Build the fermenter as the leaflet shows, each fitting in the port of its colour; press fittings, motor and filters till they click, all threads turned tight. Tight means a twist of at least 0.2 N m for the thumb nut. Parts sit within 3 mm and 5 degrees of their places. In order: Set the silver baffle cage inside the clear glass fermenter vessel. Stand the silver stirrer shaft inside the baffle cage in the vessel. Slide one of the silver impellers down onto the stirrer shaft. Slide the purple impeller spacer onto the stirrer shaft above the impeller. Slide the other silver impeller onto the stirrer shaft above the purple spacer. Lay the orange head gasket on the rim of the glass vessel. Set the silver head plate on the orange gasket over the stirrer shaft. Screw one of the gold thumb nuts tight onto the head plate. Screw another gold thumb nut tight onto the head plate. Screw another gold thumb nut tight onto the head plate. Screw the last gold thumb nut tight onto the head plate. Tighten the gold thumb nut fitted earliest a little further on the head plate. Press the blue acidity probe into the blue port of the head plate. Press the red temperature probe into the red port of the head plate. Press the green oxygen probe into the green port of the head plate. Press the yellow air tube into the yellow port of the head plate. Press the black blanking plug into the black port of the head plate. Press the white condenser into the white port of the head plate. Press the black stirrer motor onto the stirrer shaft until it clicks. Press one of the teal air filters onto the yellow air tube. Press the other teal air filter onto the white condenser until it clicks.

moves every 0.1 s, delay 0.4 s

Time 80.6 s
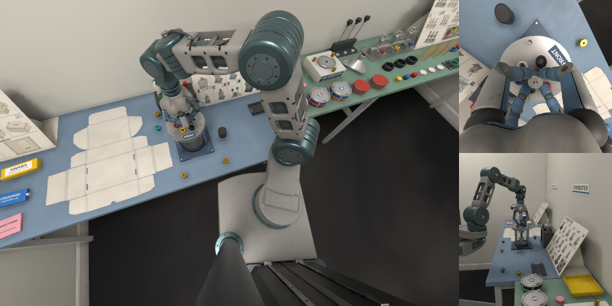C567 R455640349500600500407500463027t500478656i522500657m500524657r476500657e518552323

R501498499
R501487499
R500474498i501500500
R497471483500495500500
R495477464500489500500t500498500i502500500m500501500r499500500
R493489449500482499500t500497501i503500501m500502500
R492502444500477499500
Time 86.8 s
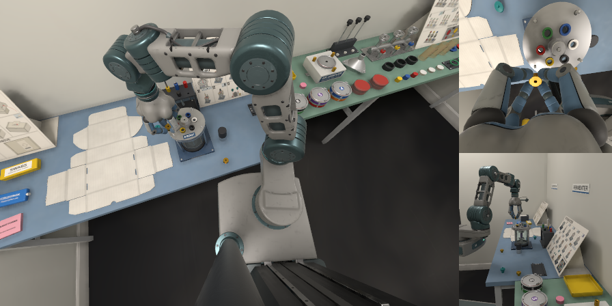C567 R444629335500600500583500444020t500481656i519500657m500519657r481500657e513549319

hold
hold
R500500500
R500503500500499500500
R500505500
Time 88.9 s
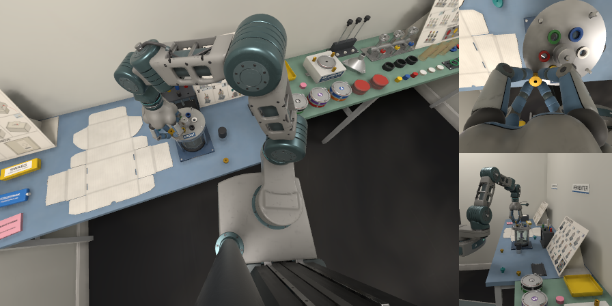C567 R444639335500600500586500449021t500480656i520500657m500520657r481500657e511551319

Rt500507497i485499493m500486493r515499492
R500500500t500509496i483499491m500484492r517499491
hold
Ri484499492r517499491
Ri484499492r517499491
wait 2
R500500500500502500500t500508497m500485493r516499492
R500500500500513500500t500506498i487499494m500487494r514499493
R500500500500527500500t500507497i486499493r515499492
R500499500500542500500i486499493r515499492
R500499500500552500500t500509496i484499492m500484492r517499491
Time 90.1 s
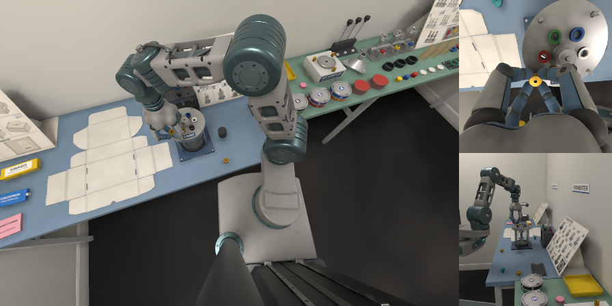C567 R444639335500600500586500449020t500480656i519500657m500519656r481500657e511551319

R500499500500557500500t500510495i482499490m500482490r519499489
R500499500500558500500t500511494i479499489m500480489r521499488
R500499500500557500500i479499489r521499488
R501498500500557500500i480499489r521499488
R501498500500558500500t500511495i480499489r521499488
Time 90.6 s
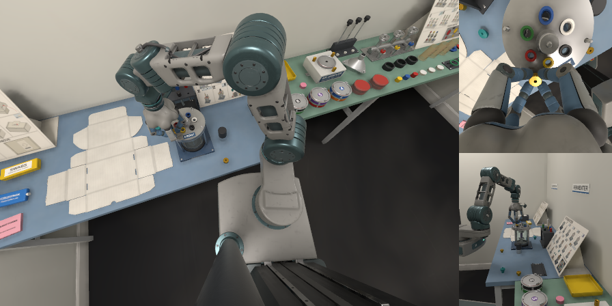C567 R444639335500600500536500407020t500480657i520500657m500519656r481500657e511550319

R501498500500558500500
R501498500500557500500
R500498500500557500500
R500498500500557500500
R501498500500558500500
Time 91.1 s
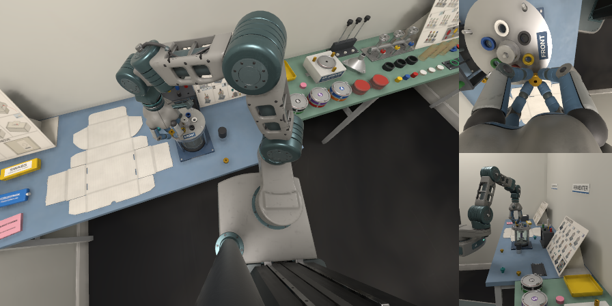C567 R444639335500600500437500422020t500481656i519500657m500519656r481500657e510550319

R501498500500558500500e501502501
R501498500500557500500
R501498499500557500500
R500498499500558500500
R501498500500558500500
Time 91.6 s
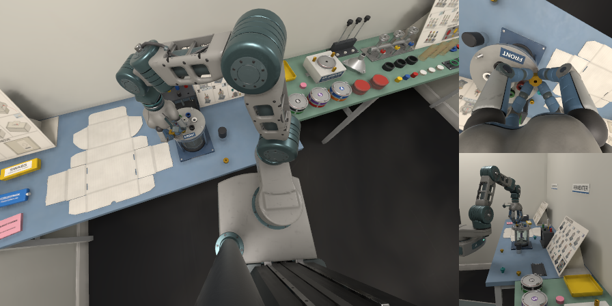C567 R444639335500600500401500516020t500481656i519500657m500519656r481500657e510549318

R501498500500557500500
R500498500500557500500
R500498500500557500500
R501498499500557500500
R500498499500558500500
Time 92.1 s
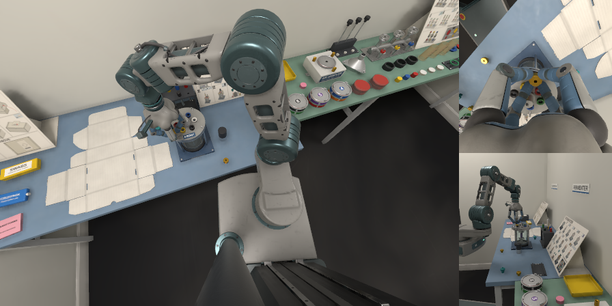C567 R444639335500600500464500593020t500481656i519500657m500519656r481500656e510549318

R500498500500558500500
R500498500501557500500
R500498500501557500500
R500498500500554500500i480499489r521499488
R500498500500535500500i480499489r521499488e502501501
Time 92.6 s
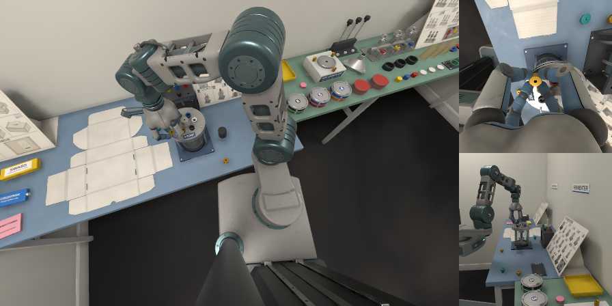C567 R444639335500600500563500578020t500481656i519500657m500519656r481500657e509548318

Ri480499489r521499488
Ri480499489r521499488
Ri480499489r521499488
R500500500i480499489r521499488
Ri480499489r521499488
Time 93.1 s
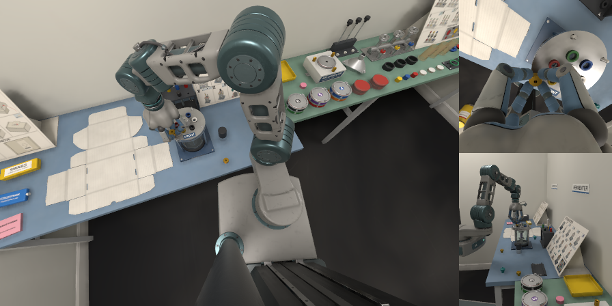C567 R444639335500600500600500506020t500481656i519500657m500519656r481500657e509547318

Ri480499489r521499488
Ri480499489r521499488
Rt500509496i483499491m500483491r518499490
R500499500500498500500t500504499i493499497m500493497r508499497
R500498500500494500500t500499500i501500500m500501500r499500500
R500498500500482500500t500497500i503500500m500503500r497500500
R501498500500469500500t500496500i504500500m500504500r496500500
R501499500500456500500
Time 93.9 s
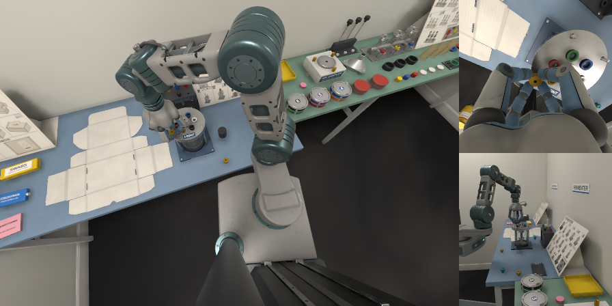C567 R444640335500600500600500507020t500481656i519500657m500519656r481500657e509548318

R500500500500446500500
R500501500500441500500t500499500i502500500m500502500r498500500
R500500500499439500500t500498500i502500500r498500500
R501500500499439500500m500502500r498500500
R500500500500439500500
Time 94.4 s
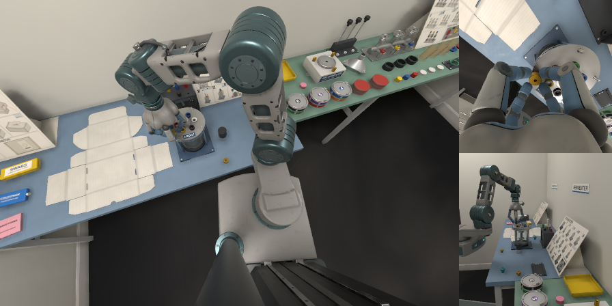C567 R444639335500600500588500547028t500476657i523500657m500523657r477500657e509548318

R500500499500439500500
R500500500500439500500
R500500501500439500500
R500500500500439500500
R500500499500439500500
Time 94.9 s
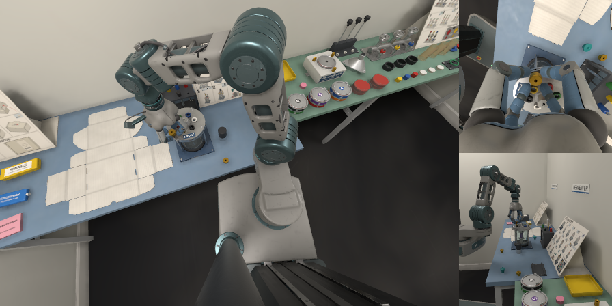C567 R444639335500600500498500600033t500474657i526500657m500526657r474500657e509548318

R500500500500440500500
R500499501500440500500
R500499500500439500500
R500500499500439500500
R501500499500439499500
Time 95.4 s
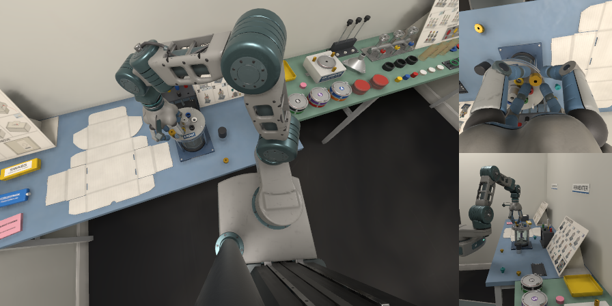C567 R444639335500600500409500542033t500474657i526500657m500526657r474500657e510549318

R501500500500439499500
R500500500500439500500e502503501
R500500500500439500500
R500500500500439500500
R499500500500439500500
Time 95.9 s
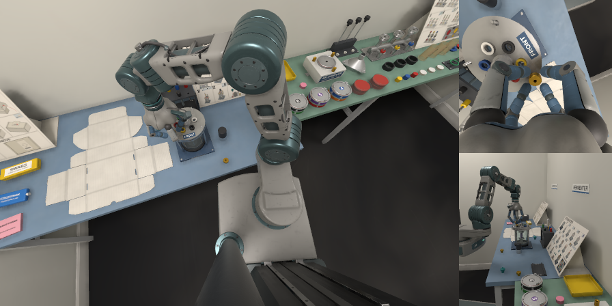C567 R444639335500600500422500438033t500474657i526500657m500526657r474500657e510549319

R500500500500439500500
R501500500500440500500
R500500500499441500500
R500500500499459500500
R501500501500483501500
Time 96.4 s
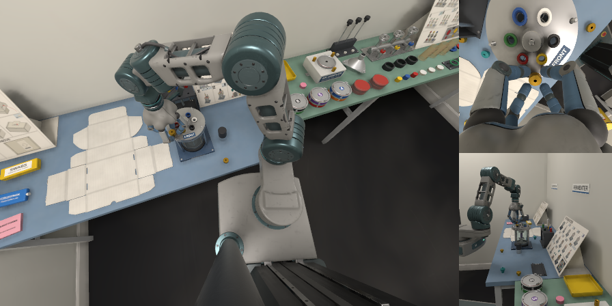C567 R444639335500600500521500402033t500474657i526500657m500526657r474500657e510550319

R501499500
R500499500500500500500
hold
hold
Rt500502500i497500500m500498500r503500500
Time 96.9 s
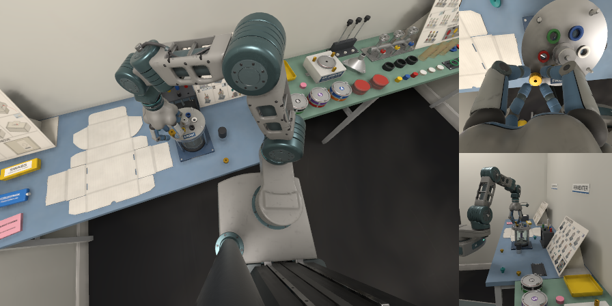C567 R444639335500600500585500448033t500474657i526500657m500526657r474500657e511550319

Rt500503500i496500500m500496500r504500500
Rt500503501m500496501
Rt500503500i496500500m500496500r504500500
Rt500504500i496500500m500496500r504500500
Rt500505500i496500500m500495500r504500500
Rt500499500i501500500r499500500
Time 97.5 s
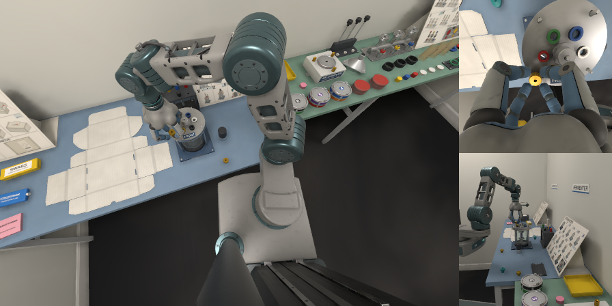C567 R444639335500600500585500448030t500476657i524500657m500525657r476500657e510550319

Rt500503498i493500497m500494497r507500497
Rt500509495i484500492m500486492r516500492
Rt500515492i477500487m500479487r523500487
R500500500500501500500t500514493i479500488r522500488
R500500500500511500500m500480489
R500500500500525500500
R500500500500540500500
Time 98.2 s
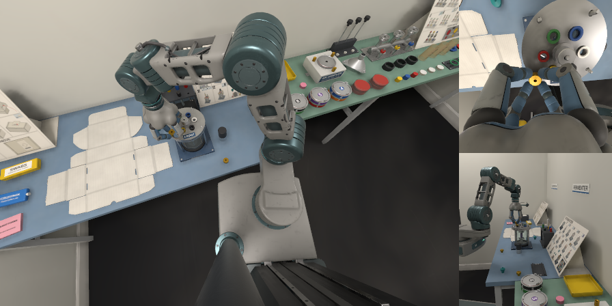C567 R444639335500600500585500448021t500479657i520500657m500519657r480500657e510550319

R500500500501551500500
R500500500501556500500e500503500
R500500500500557500500
R501500500500557500500
R501500500500557500500
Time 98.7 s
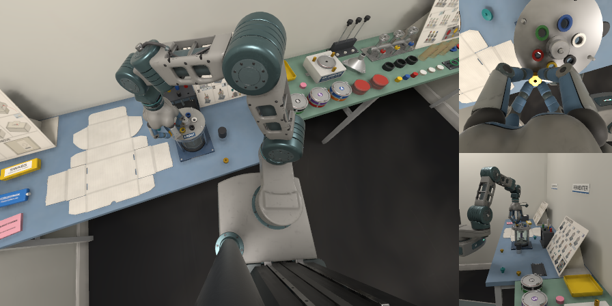C567 R444639335500600500563500423019t500480656i519500656m500519657r481500657e510550319

R501500500500557500500
R501500500500557500500
R501500500500558499500
R501500500500558500500
R501500500500557500500
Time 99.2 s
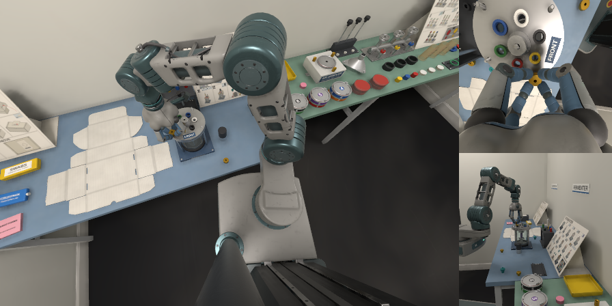C567 R444639335500600500466500406019t500480656i519500656m500519657r481500657e511550319

R501500500500557500500
R501500500500557500500
R501500500500557500500
R501500500499557500500
R501500500499557500500
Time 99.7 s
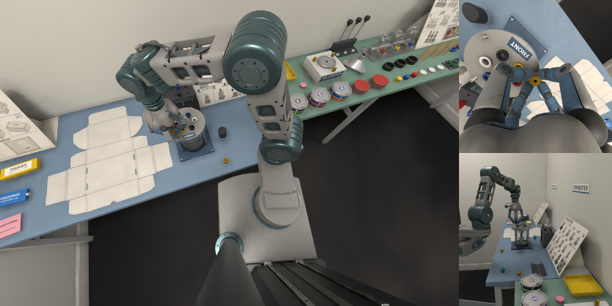C567 R444639335499600500402500482019t500480656i519500656m500519657r481500657e510549319

R501499499500557500500
R501499499500558500500
R501500499500558500500e501501501
R501499499500557500500
R501499499500557500500
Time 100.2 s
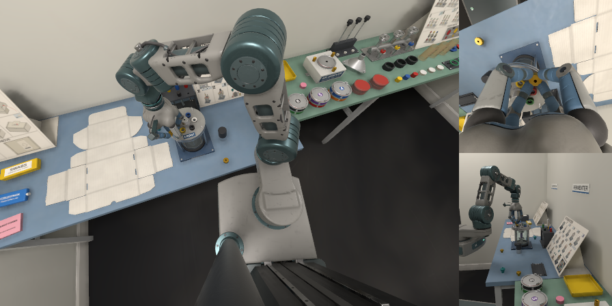C567 R444639335500600500434500576019t500480656i519500656m500519657r481500657e510548318

R501500499500557500500
R501499499500557500500
R501499499500557500500
R500499499500557500500
R500499500500556500500
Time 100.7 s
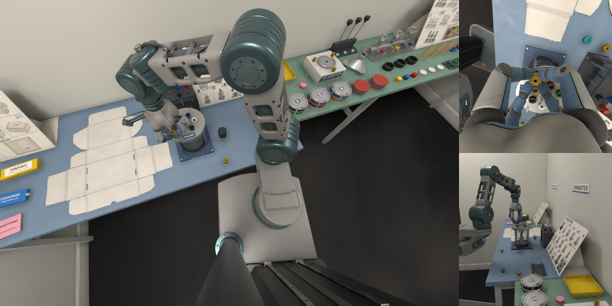C567 R444640335500600500533500594019t500480656i519500657m500519657r481500657e510548318

R500499500500538500500
R500499499500516500500
Rt500512494m500480488
hold
Rt500510496i482499491m500482491r518499491
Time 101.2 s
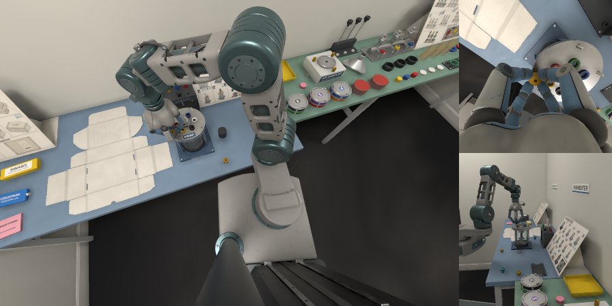C567 R444640335500600500598500520019t500480656i519500657m500519657r481500657e509548318

R501499500500497500500t500504499i492500497m500493497r508500497
R501499500500493500500t500499500i501500500m500501500r499500500
R500500500500483500500t500498500i503500500m500503500r497500500
R500500500500470500500t500496499i504500499m500504499r496500499
R500500500500456500500
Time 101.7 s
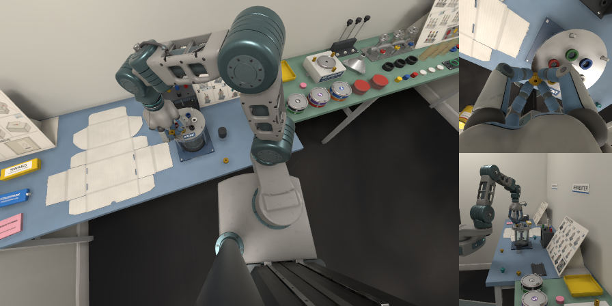C567 R444640335500600500600500506020t500480656i519500657m500519657r481500657e509547318

R501500500500446500500t500499500i502500500m500503500r497500500
R500500500500441500500t500499501i502500501m500503501r497500501
R500500500500439500500t500499501i502500501
R500500500500439500500t500498501m500502501
R500499500499439500500
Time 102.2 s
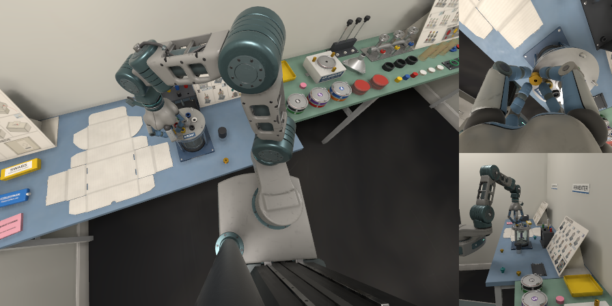C567 R444639335500600500583500555028t500476656i524500656m500523656r477500656e509548318

R500499500499439500500i501500500r499500500
R500500500500439500500
R500500500500439500500m500501500e503505502
R500500500500439500500
R501500500500439500500
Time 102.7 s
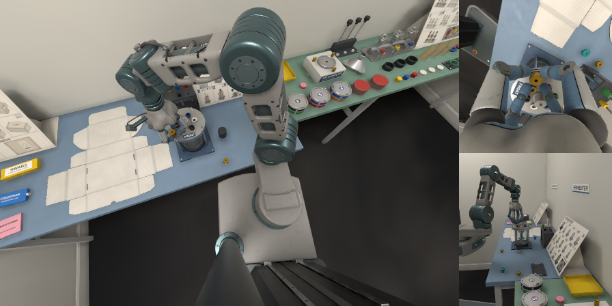C567 R444639335500600500488500599033t500474657i526500657m500526657r474500657e509548318

R500500499500439500500
R500500500500439500500
R500500501500439500500
R500500500500439500500
R500500499500439499500
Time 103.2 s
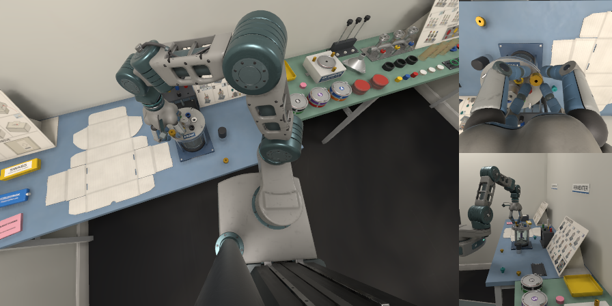C567 R444639335500600500406500533034t500474657i526500657m500527657r474500657e510549319

R500500500500439500500
R500500500500439500500
R501500500500439500500
R500500500500439500500
R500500500500439500500
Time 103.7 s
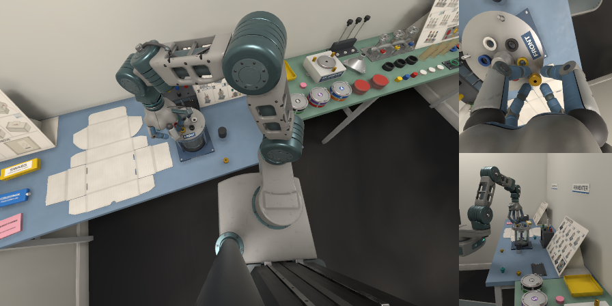C567 R444639335500600500429500430034t500474657i526500657m500527657r474500657e510550319

R500500500500439500500
R500499500500439500500
R500499500500441500500
R500500500500459501500
R500500500500483501500
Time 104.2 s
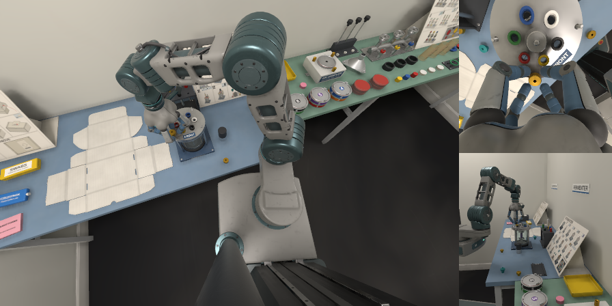C567 R444639335500600500532500405034t500474657i526500657m500527657r474500657e510550319

R501500500500497500500
hold
Rt500504500i497500500m500497500r503500500
Rt500505500i496500500m500495500r505500500
Rt500505500i496500500
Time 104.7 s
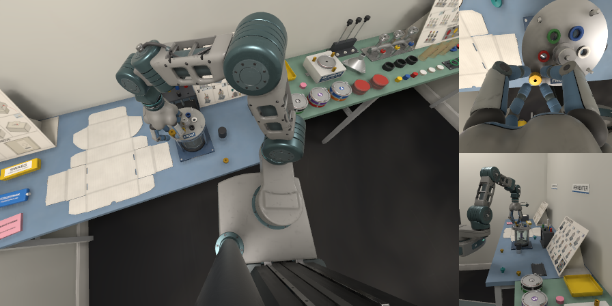C567 R444639335500600500585500448034t500474657i526500657m500527657r474500657e511550319

Rt500501500i496500500m500495500r505500500
R500500500i496500500m500495500r505500500
Ri496500500m500495500r505500500
Rt500502499i498500499m500498499r502500499
Rt500508497i490500495m500490495r510500495
Rt500514494i482500490m500482490r519500490
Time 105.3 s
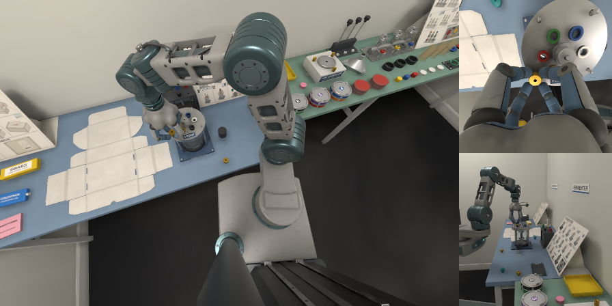C567 R444639335500600500585500448025t500478658i522500657m500522657r478500657e511550319

Rt500516492i478500488m500478488r523500487
R500500500500501500500
R500500500500511500500t500514493
R500500500500525500500
R500500500500540500500
R500500500500550500500
R500500500501556500500e500503500
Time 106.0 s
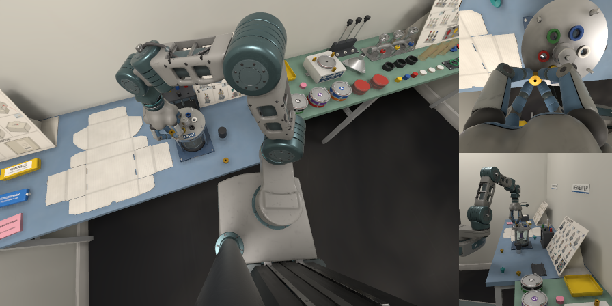C567 R444639335500600500585500447020t500480657i520500657m500519657r481500657e511550319

R501500500501557500500
R501500501500557500500
R501500501499557500500
R501500500500558500500
R501500500500558500500
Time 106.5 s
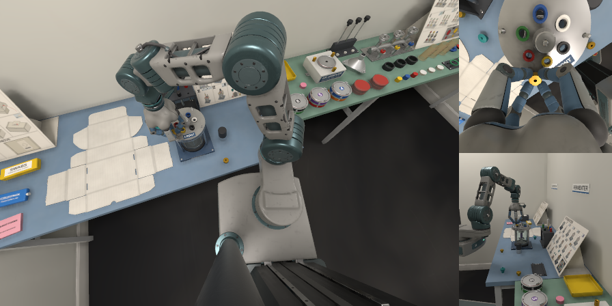C567 R444639335500600500528500404020t500480657i520500657m500519657r481500657e511550319

R501500500500557500500
R501500500500557500500
R501500500500557499500
R501500500500557500500
R502500500500558500500
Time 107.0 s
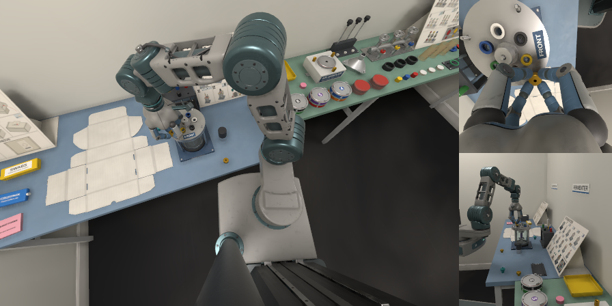C567 R444639335499600500431500428020t500480657i520500657m500519657r481500657e511550319

R502500499500558500500
R501500499499557500500
R501500499500557500500
R501500499500557500500
R501500499500557500500
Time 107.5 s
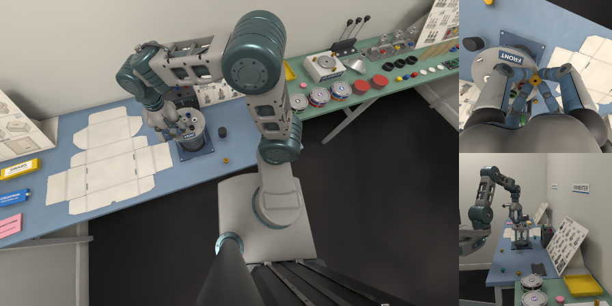C567 R444640335500600501403499523020t500480657i520500657m500519657r481500657e510549319

R501500499500557500500
R501500499500557500500e501502501
R501499499500557500500
R501499499500557501500
R500500499500557500500
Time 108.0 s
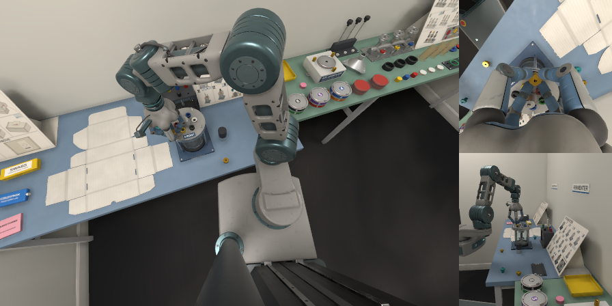C567 R444640335500600500471500596020t500480657i520500657m500519657r481500657e509548318

R500499499500557500500
R500499499500557500500
R500499499500556500500
R500499500500539500500
hold
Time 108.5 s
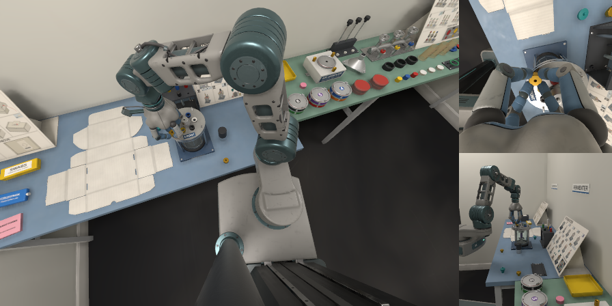C567 R444640335500600500568500573020t500480657i520500657m500519657r481500657e509548318

R500499500500503501500
hold
R500499500500500500500
hold
Rt500511495i482500490m500482490r519500490
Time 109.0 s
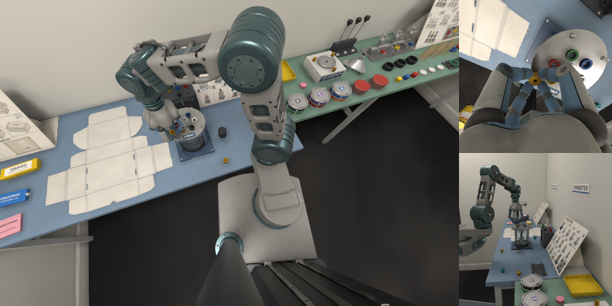C567 R444640335500600500600500506020t500480657i520500657m500519657r481500657e509548318

R500499500500497500500t500505498i492500496m500492496r508500496
R500499500500493500500t500499500i501500500m500501500r499500500
R500500500500482500500t500497500i503500500m500503500r497500500
R500500500500470500500t500496500i504500500m500504500r496500500
R500500500500456500500
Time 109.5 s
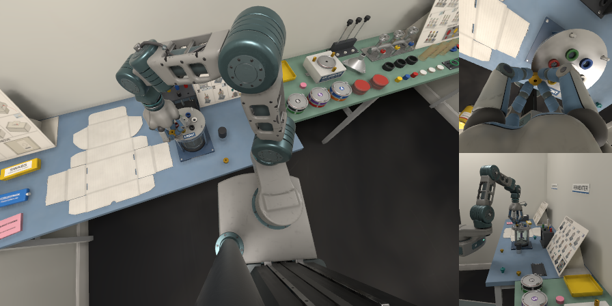C567 R444640335500600500600500506020t500480657i520500657m500519657r481500657e509548318

R500500500500446500500m500503500r497500500
R500500500500441500500m500503500r498500500
R500500500500439500500i501500500r498500500
R501500500500439500500t500499500
R501500500499439500500
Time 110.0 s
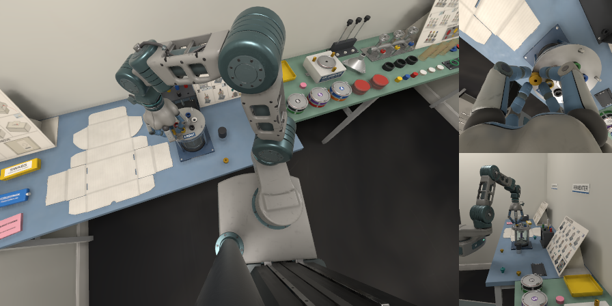C567 R444639335500600500588500547028t500475657i524500657m500523657r477500657e509548318

R500500500499439500500i501500500
R499500500500439500500
R500500500500439500500
R500500500500439500500
R500500500500439500500
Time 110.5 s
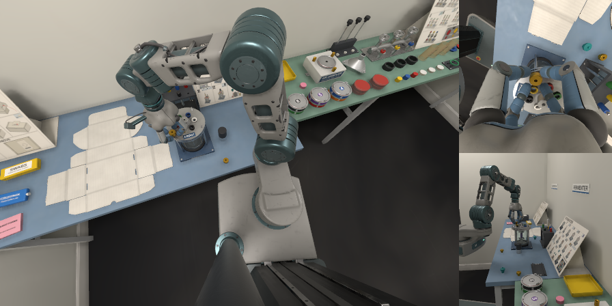C567 R444640335500600500499500600032t500474657i525500657m500526657r474500657e509548318

R500500500500439500500
R500499500500439500500
R500499500500439500500e502505502
R500500500500439500500
R501500500500439499500
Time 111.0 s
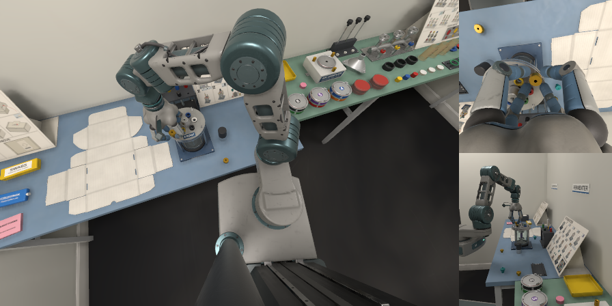C567 R444640335500600500410500543033t500474657i526500657m500526657r474500657e510549318

R500500500500439500500
R500500499500439500500
R501500500500440500500
R500500500500440500500
R500500500500439500500
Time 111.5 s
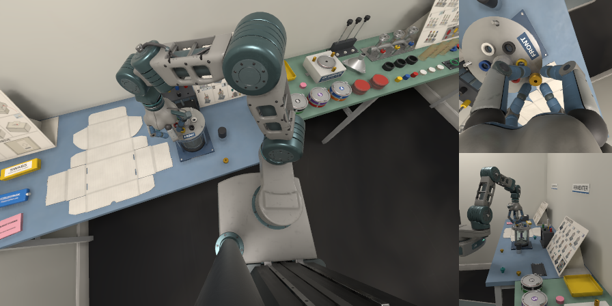C567 R444639335500600500422500438033t500474657i526500657m500526657r474500657e510550319

R500500500500439500500
R500500500500439500500
R500500500500440500500
R500500500500459500500
R501500500500483500500
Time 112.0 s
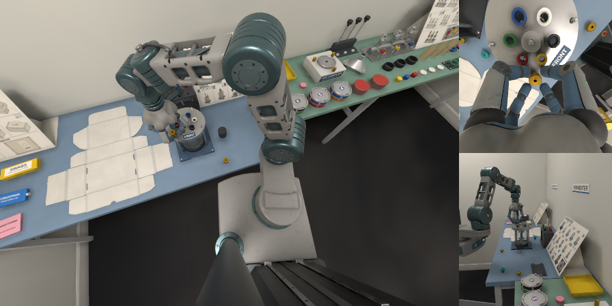C567 R444639335500600500521500402033t500474657i526500657m500526657r474500657e510550319

R500500500
hold
Rt500503500i497500500m500497500r503500500
Rt500504500i496500500m500496500r505500500
Rt500504500i496500500m500496500
